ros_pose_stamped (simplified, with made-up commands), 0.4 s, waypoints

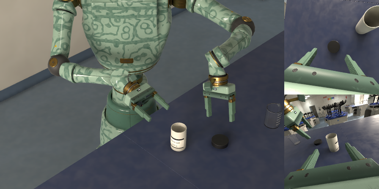R 558 137 99, 68 69 -25, 72 -70 1, 86. L 594 364 113, 36 8 -93, -63 -71 -30, 91. Camera 1904 145 1218, -79 -4 -61, -3 100 -2
right_pose: {position: {x: 0.5581, y: 0.1371, z: 0.0990}, orientation: {x: -0.728, y: -0.310, z: -0.564, w: 0.235}}
right_gripper: {position: 0.0856}
left_pose: {position: {x: 0.5944, y: 0.3638, z: 0.1126}, orientation: {x: -0.913, y: 0.364, z: -0.152, w: 0.106}}
left_gripper: {position: 0.0912}

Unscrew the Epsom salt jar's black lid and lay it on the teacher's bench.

right_pose: {position: {x: 0.5580, y: 0.1372, z: 0.0990}, orientation: {x: -0.728, y: -0.310, z: -0.564, w: 0.234}}
left_pose: {position: {x: 0.5818, y: 0.3604, z: 0.1289}, orientation: {x: -0.903, y: 0.362, z: -0.190, w: 0.132}}
